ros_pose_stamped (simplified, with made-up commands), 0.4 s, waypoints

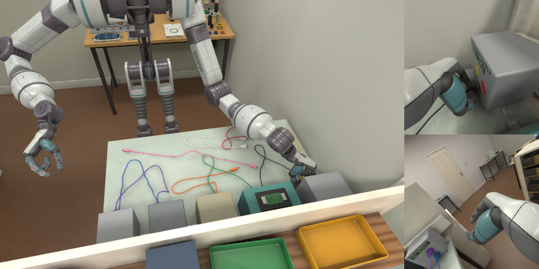R 607 -394 161, 74 51 -44, 57 -82 1, 12, tips 22 35 153, 23 80 155, 8 55 93. L 788 599 34, 45 -2 -89, 5 -100 5, 0, tips 26 -43 133, 27 -70 136, 9 -56 78. Base. Camera 1180 28 943, -63 17 -76, 21 98 4
right_pose: {position: {x: 0.6073, y: -0.3945, z: 0.1609}, orientation: {x: -0.808, y: -0.255, z: -0.508, w: 0.156}}
right_gripper: {position: 0.0116}
right_thumb: {thumb_x: 0.0219, thumb_y: 0.0355, thumb_z: 0.1531}
right_index: {index_x: 0.0233, index_y: 0.0805, index_z: 0.1547}
right_middle: {middle_x: 0.0083, middle_y: 0.0545, middle_z: 0.0932}
left_pose: {position: {x: 0.7879, y: 0.5994, z: 0.0338}, orientation: {x: 0.972, y: 0.029, z: 0.231, w: 0.017}}
left_gripper: {position: 0.0000}
left_thumb: {thumb_x: 0.0256, thumb_y: -0.0434, thumb_z: 0.1332}
left_index: {index_x: 0.0271, index_y: -0.0703, index_z: 0.1355}
left_middle: {middle_x: 0.0090, middle_y: -0.0558, middle_z: 0.0781}
base: {forward: 0.0000, left: 0.0000, turn_left: 0.000}

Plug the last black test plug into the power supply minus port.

right_pose: {position: {x: 0.6076, y: -0.3945, z: 0.1607}, orientation: {x: -0.808, y: -0.255, z: -0.508, w: 0.156}}
right_gripper: {position: 0.0117}
right_thumb: {thumb_x: 0.0218, thumb_y: 0.0348, thumb_z: 0.1538}
right_index: {index_x: 0.0233, index_y: 0.0810, index_z: 0.1548}
right_middle: {middle_x: 0.0083, middle_y: 0.0546, middle_z: 0.0933}
left_pose: {position: {x: 0.7973, y: 0.5982, z: 0.0324}, orientation: {x: 0.972, y: 0.029, z: 0.231, w: 0.017}}
left_thumb: {thumb_x: 0.0289, thumb_y: -0.0655, thumb_z: 0.1212}
left_index: {index_x: 0.0318, index_y: -0.0489, index_z: 0.1215}
left_middle: {middle_x: 0.0090, middle_y: -0.0558, middle_z: 0.0782}
